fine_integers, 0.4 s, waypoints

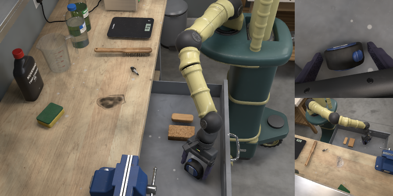R 175 678 759, 20 28 -94, 81 -58 0, 93. Camera 204 1360 1895, 13 -67 -74, -99 -13 -5
17509,67824,75864,-26211,-13453,-4704,9272

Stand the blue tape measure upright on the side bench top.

17503,67818,75882,-26131,-13584,-4746,6158
